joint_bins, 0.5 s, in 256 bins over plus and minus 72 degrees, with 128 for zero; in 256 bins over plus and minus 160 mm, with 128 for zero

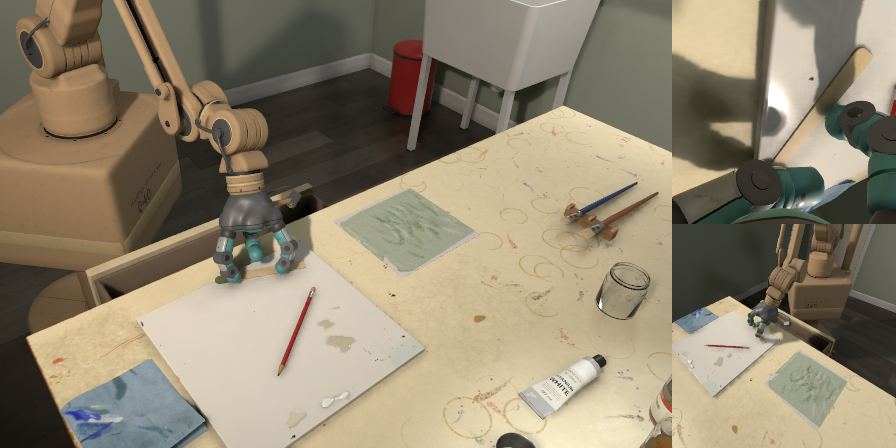R joints 32 40 150 -18 66 39, 502 -363 16, 20 -45 -87, 34 -80 49, 50, tips 0 17 93, 37 22 119, -40 23 120. Torso joints 23. Camera 683 -1030 638, -6 79 -61, 99 11 4

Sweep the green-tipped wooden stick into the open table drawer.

121 127 130 122 136 160 101 128 128 128 133 131 129 129 127 127 128
